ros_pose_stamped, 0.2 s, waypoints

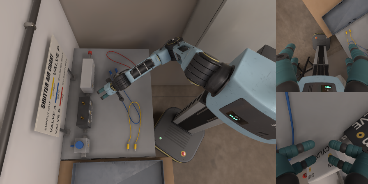R 219 -597 916, 16 -44 -88, 95 -19 26, 24, tips 19 -20 109, 19 20 109, -19 20 109, -19 -20 109. L 411 -13 1365, 0 0 -100, 0 -100 0, 112, tips 19 66 131, 19 -66 131, -19 -66 131, -19 66 131. Base. Camera 444 -291 1847, -33 -15 -93, -56 83 6
right_pose: {position: {x: 0.2186, y: -0.5967, z: 0.9156}, orientation: {x: 0.767, y: 0.594, z: -0.074, w: 0.230}}
right_gripper: {position: 0.0240}
right_thumb: {thumb_x: 0.0186, thumb_y: -0.0203, thumb_z: 0.1092}
right_index: {index_x: 0.0186, index_y: 0.0200, index_z: 0.1093}
right_middle: {middle_x: -0.0186, middle_y: 0.0200, middle_z: 0.1093}
right_ring: {ring_x: -0.0186, ring_y: -0.0199, ring_z: 0.1092}
left_pose: {position: {x: 0.4115, y: -0.0129, z: 1.3654}, orientation: {x: -1.000, y: 0.000, z: 0.001, w: 0.001}}
left_gripper: {position: 0.1117}
left_thumb: {thumb_x: 0.0186, thumb_y: 0.0661, thumb_z: 0.1310}
left_index: {index_x: 0.0186, index_y: -0.0661, index_z: 0.1311}
left_middle: {middle_x: -0.0186, middle_y: -0.0661, middle_z: 0.1311}
left_ring: {ring_x: -0.0186, ring_y: 0.0661, ring_z: 0.1310}
base: {forward: 0.0000, left: 0.0000, turn_left: 0.000}

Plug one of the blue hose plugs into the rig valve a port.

right_pose: {position: {x: 0.1621, y: -0.6247, z: 0.9026}, orientation: {x: 0.832, y: 0.548, z: -0.045, w: 0.075}}
right_gripper: {position: 0.0235}
right_thumb: {thumb_x: 0.0186, thumb_y: -0.0198, thumb_z: 0.1095}
right_index: {index_x: 0.0186, index_y: 0.0201, index_z: 0.1093}
right_middle: {middle_x: -0.0186, middle_y: 0.0201, middle_z: 0.1093}
right_ring: {ring_x: -0.0186, ring_y: -0.0201, ring_z: 0.1093}
left_pose: {position: {x: 0.4111, y: -0.0129, z: 1.3656}, orientation: {x: -1.000, y: 0.000, z: 0.001, w: 0.001}}
base: {forward: 0.0001, left: 0.0001, turn_left: 0.000}
